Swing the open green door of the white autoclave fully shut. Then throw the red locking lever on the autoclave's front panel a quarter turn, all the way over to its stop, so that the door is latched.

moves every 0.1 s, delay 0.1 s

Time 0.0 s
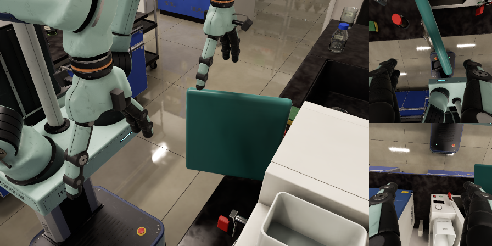C540 R468605353500600500553500585152t500408677i515590678m485590678e383544378 L525611445500600500447500415152t500592677i515409678m485409678e468545513

hold
R501502500t500504500i500497500m500497500 L502501504498500501500t500496500i500504500m500504500
R503505500500500499500t500507500i500493500m500493500 L505502510495500503500t500493500i500508500m500508500
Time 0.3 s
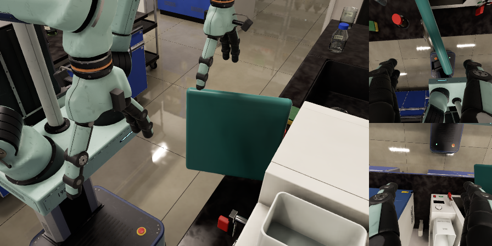C540 R468605353500600500553500585152t500409677i515589678m485589678e383544378 L525612445499600499447499415152t500591677i515411678m485411678e468545514

R505511501500500498500t500510500i500490500m500490500 L511507519491500505500t500490500i500510500m500510500
R508517501500500496500t500510500i500490500m500490500 L517515527487500507500t500490500i500510500m500510500
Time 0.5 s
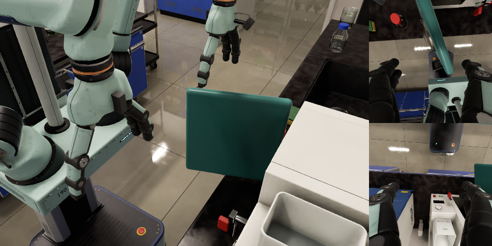C540 R469607353501600500553499585145t500415677i515583679m485583679e383544377 L527613449496600493447492415145t500585677i515418678m485418678e467545517

R511524499500500494500t500509500i500490500m500490500 L521526530484500508500t500491500i500510500m500510500
R513530498500500492500t500507499i500490499m500490499 L523534528483500509500t500493500i500510500m500510500
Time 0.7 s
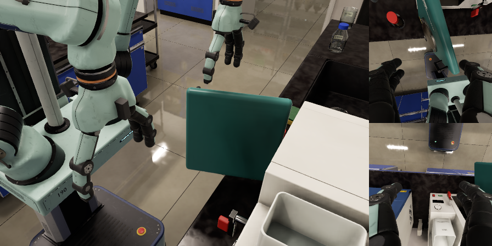C540 R471612353505600500553497585132t500422677i515576679m485576679e382544377 L531618455490598482448479417132t500578677i515424678m485424678e467546521

R514535497500500490500t500506499i500490499m500490499 L520537521484500509500t500494500i500511500m500511500
R515539497500499488500t500506500i500490500m500490500 L516538512484499508500t500494500i500511500m500511500
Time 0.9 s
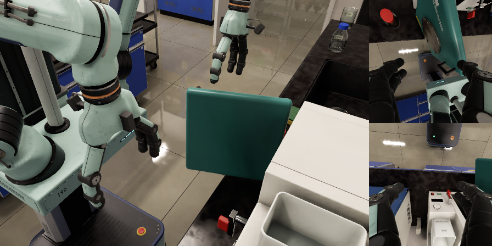C540 R475620352511599500553494585121t500426677i515569678m485569678e381544376 L535626459483594470450466421122t500574677i515430678m485430678e470547521

R515540497499499487500t500507500i500490500m500490500 L506531499487499506500t500493500i500511500m500511500
R515540498499499486500t500508500i500489500m500489500 L497519487490499504500t500493500i500511500m500511500
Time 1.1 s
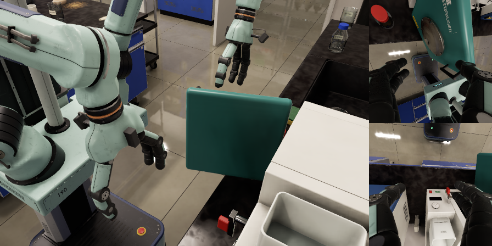C540 R478628352520598500551490585112t500430677i515564678m485564678e380544376 L537633459479589461452455424111t500570677i515437678m485437678e473548521

R515540498499498485500t500508500i500488500m500488500 L488508477493499500500t500492500i500511500m500511500
R515541498498498485500t500508500i500488500m500488500 L484503473495498495500t500492500i500511500m500511500
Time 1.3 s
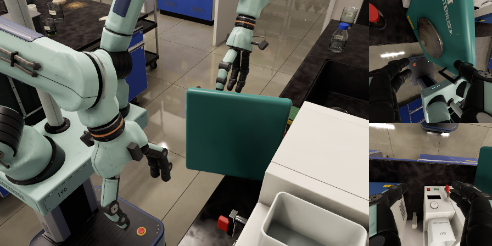C540 R482637351529596499549485586099t500435677i515557678m485557678e380544375 L535635455478587456453451427100t500566677i515444678m485444678e473548521

R515539500497498485500t500508500i500488500m500488500 L483500471496498491500t500491500i500511500m500511500
R516537502497498485500t500509500i500489500m500489500 L484499470497498490500t500493500i500512500m500512500
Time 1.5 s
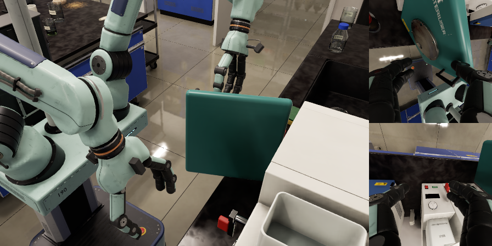C540 R486645351539592498546482587087t500440677i515550678m485550678e380545374 L532635449484587453451451427087t500560677i515450678m485450678e469547522

R516535502497499485500t500509500i500489500m500489500 L486499468498497490500t500492500i500512500m500512500
R516533504496499486500t500509500i500488500m500488500 L489500465498497489500t500492500i500512500m500512500
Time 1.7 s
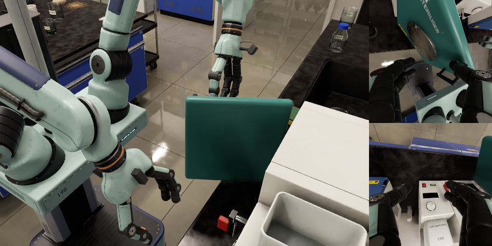C540 R489653352548588497543479588075t500445677i515543678m485543678e383545373 L529635442491587451449454427074t500554677i515457678m485457678e466546524

R515530505494499486500t500509500i500488500m500488500 L491500463499497489500t500492500i500512500m500512500
R515527507493499487500t500510500i500490500m500490500 L494499462500497489500t500491500i500512500m500512500
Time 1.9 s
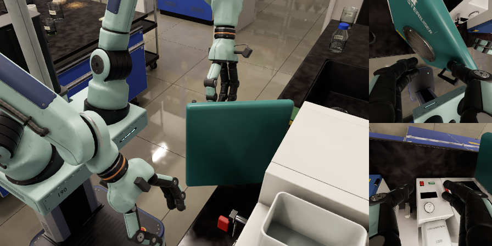C540 R493659353556583494541479589063t500450677i515536678m485536678e387546372 L527635434499587451447458426062t500549677i515464678m485464678e465546523

R516524509493500487500t500511500i500495500m500495500 L497499461500497488500t500490500i500512500m500512500
R516522511492500488500t500511500i500497500m500497500e535503511 L500500461501497488500t500489500i500512500m500512500
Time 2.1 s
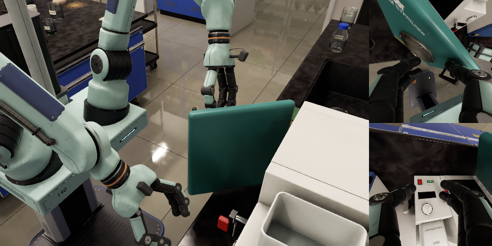C540 R497664354563577490539480590052t500457677i515531678m485531678e393546374 L527635426507587451445462425049t500543677i515471678m485471678e465545521

R516520511491501488500t500512500e540504515 L503500461502496489500t500489500i500506500m500506500
R515518511491502488500t500504499i500495499m500495499e544506520 L508499459504496489500t500489500i500506500m500506500
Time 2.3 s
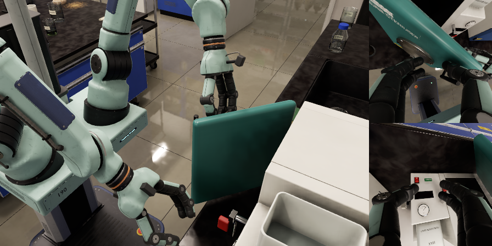C540 R500668357569571485538482591044t500464677i515530678m485530678e401547377 L527635418515587453445468423035t500535677i515478679m485478679e467545517

R516515514490503489500t500501500i500499500m500499500e548509525 L512500458505497488500t500489500
R516512515489504489500t500502500e550512530 L516500459506497488500t500489500
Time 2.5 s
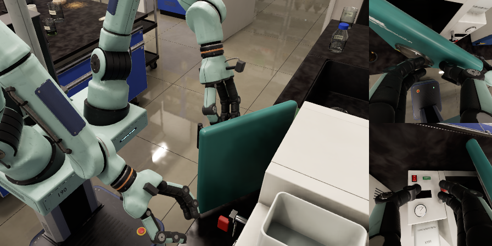C540 R504671359574564480538485591040t500465676i515528678m485528678e411549381 L530635409523587457444476421026t500528677i515480679m485480679e470545510

R515510516489505489500t500506499i500497499m500497499e550515533 L519500461506496489500t500496499i500505499m500505499
R514509516489506490500t500500501i500501500m500501500 L520500466507496490500t500487495i500512496m500512496
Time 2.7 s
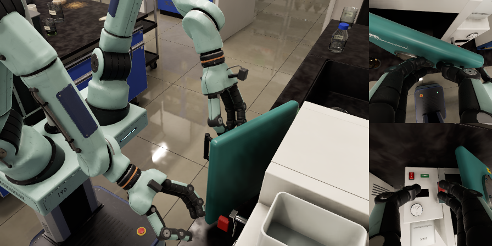C540 R507673363578556472540489591038t500468676i515528678m485528678e421552388 L534635400531587462444484419019t500523677i515481678m485481678e472546501

R514507515489506490500t500501500 L519500472507497492500t500480491i500517493m500517493
R513505515489507490500 L518500479506498494500t500488495i500509496m500509496
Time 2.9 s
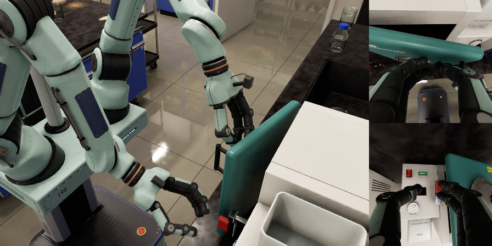C540 R510675365580548465543493590038t500468677i515528678m485528678e430556396 L538635394536587467445491417000t500513672i515491675m485491675e474547492

R511503516489507490500 L516500485505498495500t500507504i500491503m500491503
R509502514490507491500 L511499489503498496500i500486505
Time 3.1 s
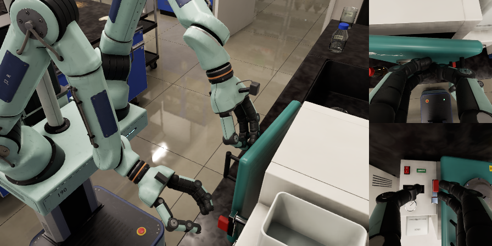C540 R512675368581540458547497588038t500468676i515529678m485529678e438561405 L542635391540587471446496416000t500511672i515492674m485492674e475548486

R507501510492506492500 L508499492502499497500
R505501507494505494500 L505499495i500496501
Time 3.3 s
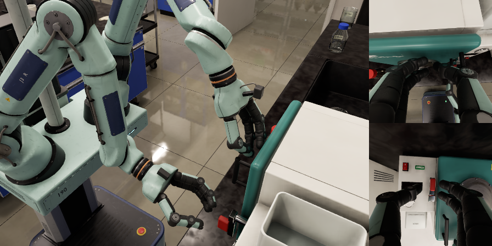C540 R514675370581533452551499586038t500468676i515529678m485529678e443565413 L544635389542587473447499415014t500519676i515482678m485483678e475549483

R503501504496503496500
R502501502498502498500
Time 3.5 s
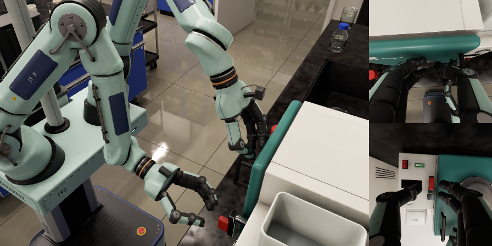C540 R514675371581529449553500585038t500468676i515529678m485529678e446568417 L544635389542587473447499415016t500520676i515482678m485482678e475549483

R501500500
L501500499i500499501
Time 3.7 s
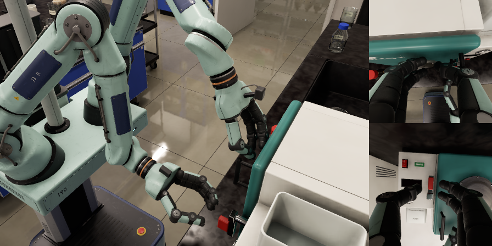C540 R514675372581528448554500584038t500468676i515529678m485529678e446568418 L544635389542587473447499415016t500520676i515482678m485482678e475549483

hold
hold
hold
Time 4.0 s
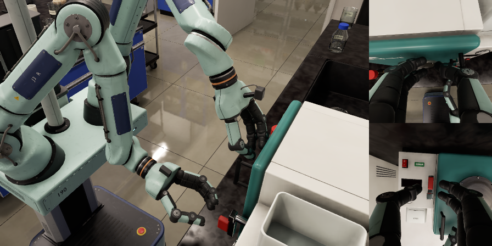C540 R514675372581528448554500584038t500468676i515529678m485529678e446568418 L544635389542587473447499415016t500520676i515481678m485482678e475549483

R506502496 L497500503
R512504492500499500500t500504500i500497500m500497500 L491498508
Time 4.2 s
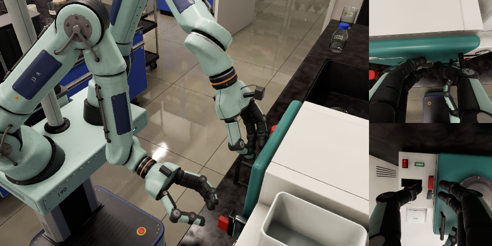C540 R515676371581528448554500584038t500468676i515529678m485529678e447569418 L543635389542586473447499415016t500520676i515481678m485482678e475549483

R515505489i500496500m500496500 L485494516
R515505490t500504500i500496500m500496500 L481488523
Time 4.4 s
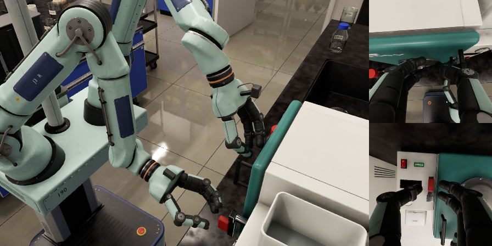C540 R519677368581528449553500585033t500471676i515527678m485527678e448570416 L540634392542586473447499415016t500520676i515481678m485482678e473547487

R513504492t500504500i500496500m500496500 L481482528
R511503494t500504500i500496500m500496500 L484479530i500501500
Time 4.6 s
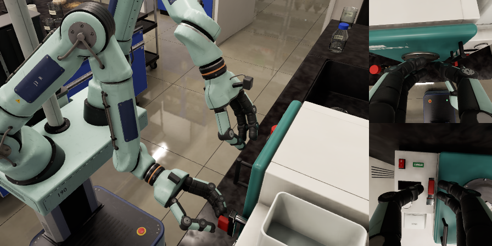C540 R522678367581528449553500585029t500473676i515525678m485525678e450572415 L536630398542586472447499415016t500520676i515481678m485482678e470545494

R508502496t500504500i500496500m500496500 L489480525
R505502497t500504500i500496500m500496500 L493485518
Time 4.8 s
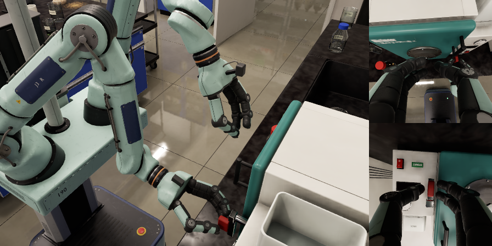C540 R524678366581528449553500585024t500476676i515523678m485523678e451573414 L534626404543586472447499415016t500520676i515481678m485482678e467544501

Rt500504500i500496500m500496500 L497492509
Rt500504500i500496500m500496500
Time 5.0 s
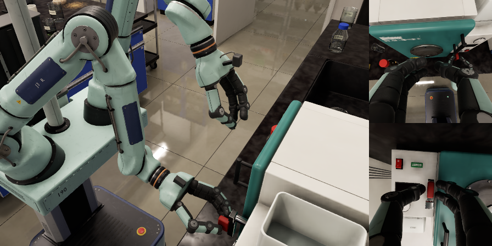C540 R524679365581528449553500585019t500478676i515520678m485520678e451573414 L533624406542586472447499415016t500520676i515482678m485482678e466544503

R501500500501500499500t500504500i500496500m500496500
R501500500502500498500t500504500i500496500m500496500
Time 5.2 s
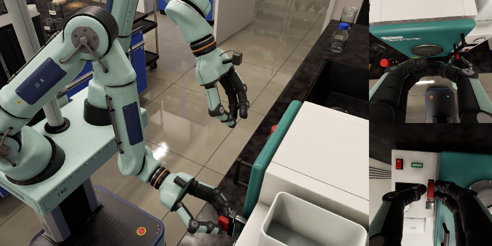C540 R524679365581528449553499585015t500481676i515518678m485518678e451573414 L533624406542586473447499415016t500520676i515482678m485482678e466544503

R501500501505500497500t500504500i500496500m500496500
R502499503508500495500t500502499i500499499m500499499
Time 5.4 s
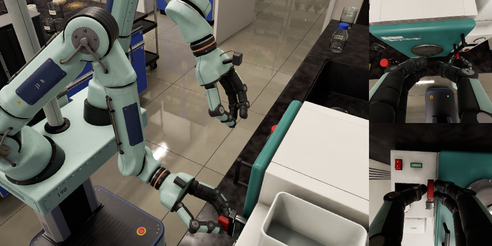C540 R524679366582528450553496585013t500481677i515517678m485517678e451573412 L533624406542586473447499415016t500520676i515482678m485482678e466544503

R503499505511500493500t500508497i500496498m500495498
R504499506514499491500t500513494i500493497m500491496
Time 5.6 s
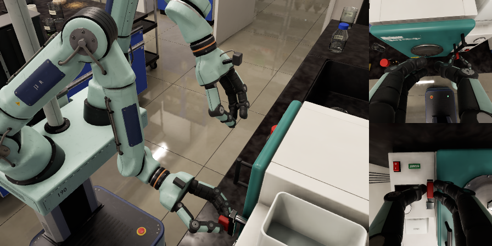C540 R525679366583527452553487584013t500481677i515516677m485517678e451573410 L533624406542587473447499415016t500520676i515482678m485482678e466544503

R504498507516499490500t500515494i500492497m500490496
R504497507516500490500i500492497m500489496
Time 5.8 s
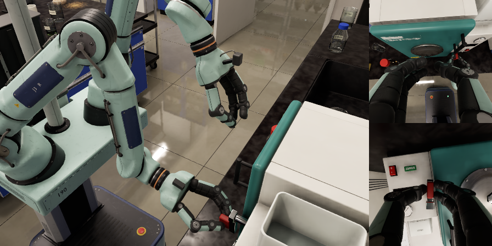C540 R526678368585527455551473582011t500482676i515515677m485517677e451572406 L533624406542587473447499415016t500520676i515482678m485482678e466544503

R504497507517500489500
R504496507517499489500
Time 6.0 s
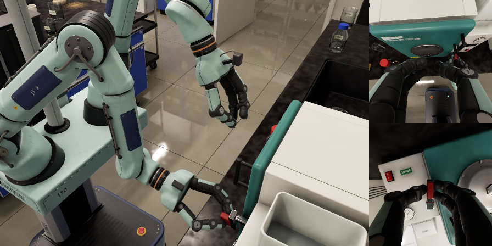C540 R527678369587525458549459577011t500482676i515515677m485516677e451573402 L533624406542587473447499415016t500520676i515482678m485482678e466544503

R503496506517499489500
R503495506517500489500
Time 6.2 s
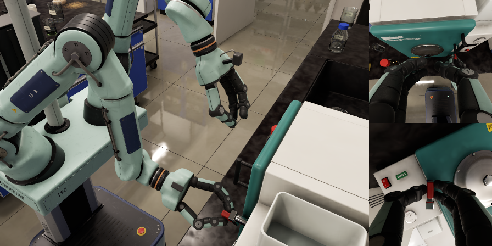C540 R528677371589523462545446571011t500482676i515515677m485516677e451573398 L533624406542586473447499415016t500520676i515482678m485482678e466544503

R503494505517500489500
R503494505517499489500
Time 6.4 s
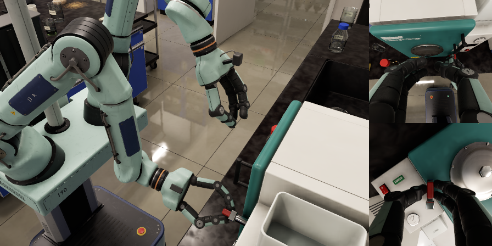C540 R528676372591521464540434563011t500482676i515515677m485516677e451573394 L533624406542587473447499415016t500520676i515482678m485482678e466544503

R502494504517499489500
R502493504517500489500
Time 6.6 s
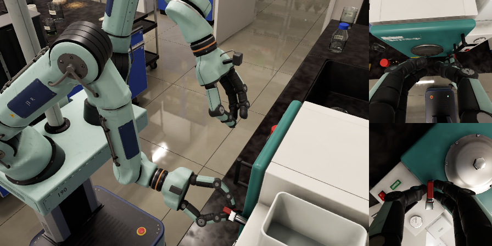C540 R529675373593518467534423554011t500482676i515515677m485516677e451574390 L533624406542587473447499415016t500520676i515482678m485482678e466544503

R502493504516500489500
R502493503516500489500
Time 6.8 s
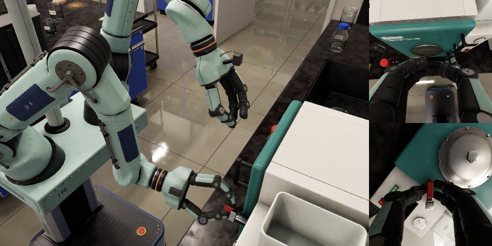C540 R530673374594514469528415544011t500482676i515515677m485516677e451576387 L533624406542587473447499415016t500520676i515482678m485482678e466544503

R501492503517500489500
R501491502517500489500
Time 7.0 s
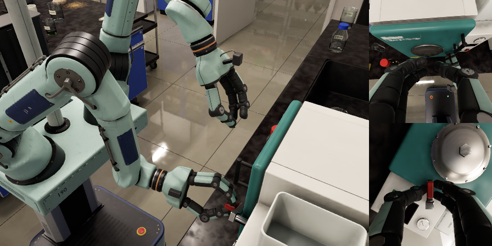C540 R530672375595511470521408533011t500482676i515515677m485516677e451577383 L533624406542587473447499415016t500520676i515482678m485482678e466544503

R501491501517500489500
R500492501517499489500
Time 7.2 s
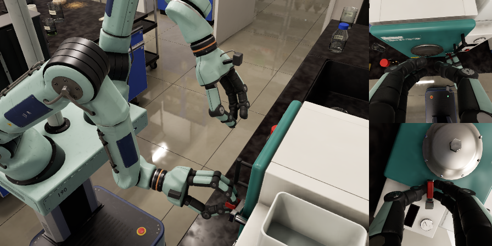C540 R531670375596507471514403521011t500482676i515515677m485516677e451578379 L533624406542587473447499415016t500520676i515482678m485482678e466544503

R500492500516499489500
R500492500516500490500
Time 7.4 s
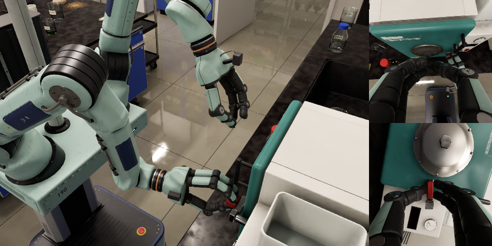C540 R531668375596503473506401509011t500482676i515515677m485516677e450580375 L533624406542587473447499415016t500520676i515482678m485482678e466544503

R499493500514500491500
R499494499510500493500
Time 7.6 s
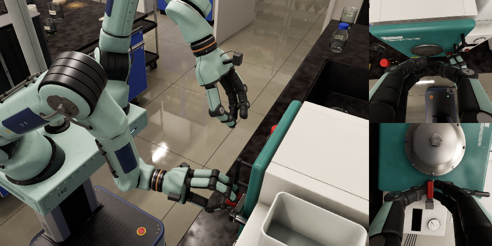C540 R531666375596500472499400497011t500482676i515515677m485516677e450582372 L533624406542587473447499415016t500520676i515482678m485482678e466544503

R499497499506500496500
hold
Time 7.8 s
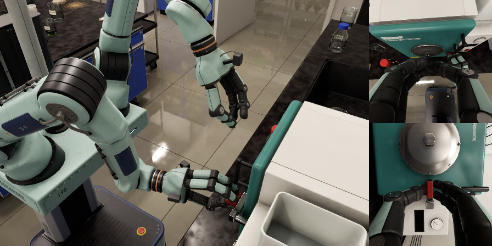C540 R531666375596499472496400492011t500481677i515514677m485516677e450583370 L533624406542587473447499415016t500520676i515482678m485482678e466544503

Ri500495499m500491497
hold
hold
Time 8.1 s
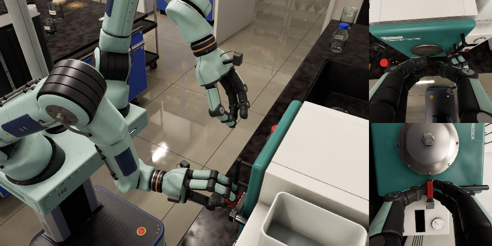C540 R531666375596498473496400492011t500481677i515514677m485516678e450583370 L533624406542587473447499415016t500520676i515482678m485482678e466544503

R500499500t500508497i500498499m500495498
R500500500500500500500t500501500i500500499m500500499
Rt500499500i500501500m500501500
hold
R499500500t500499500i500501500m500501500
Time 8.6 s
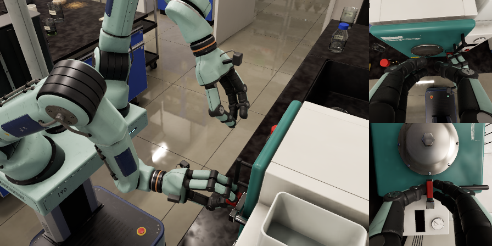C540 R531666375596498473496400492014t500479677i515515677m485517678e450583370 L533624406542587473447499415016t500520676i515482678m485482678e466544503

R497500501i500502500m500501500
R493500502500498500500t500496499i500506500m500505500
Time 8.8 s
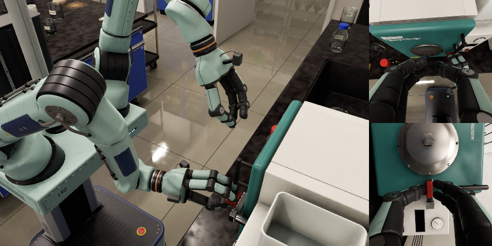C540 R530666376596498473496400492015t500478677i515515677m485518678e450583370 L533624406542587473447499415016t500520676i515482678m485482678e466544503

R488500503500496500500t500491499i500510500m500509500
R480501504500492500500t500489500i500513501m500512501
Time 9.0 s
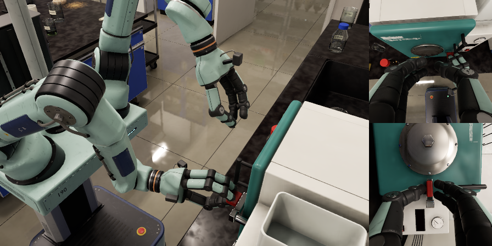C540 R528666376597498475496400492023t500475676i515520677m485521678e449583369 L533624406542587473447499415016t500520676i515482678m485482678e466544503

R473501506500489500500t500489500i500514501m500512500
R469501507500486500500t500490500i500513501m500512500
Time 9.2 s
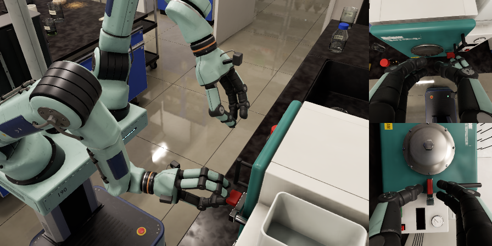C540 R522666378598498483497400491038t500468677i515528678m485529678e447582366 L533624406542587473447499415016t500520676i515482678m485482678e466544503

R470501507500485500500t500490500i500513500m500512500
R475500505500487500500i500509500
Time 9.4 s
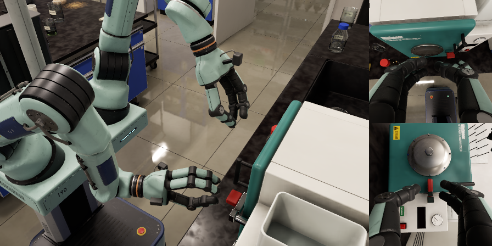C540 R516666379600499493498400491052t500462677i515536678m485536678e444581362 L533624406542587473447499415016t500520676i515482678m485482678e466544503

R482500504500489500500
R490500502500493500500
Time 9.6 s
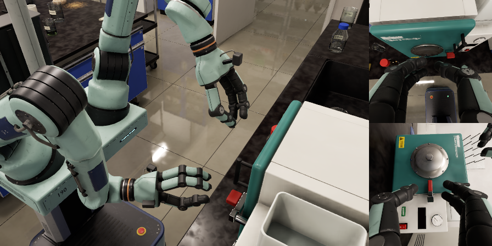C540 R512666381600499501499400491059t500458677i515540678m485540678e443581360 L533624406542587473447499415016t500520676i515482678m485482678e466544503

hold
hold
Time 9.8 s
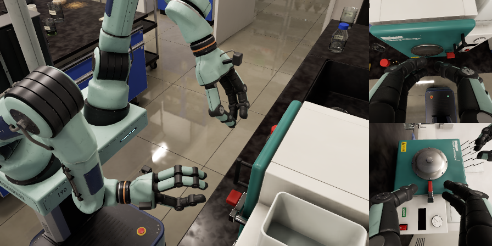C540 R511666381600499504499400491060t500458677i515541678m485540678e442580360 L533624406542587473447499415016t500520676i515482678m485482678e466544503

hold
hold
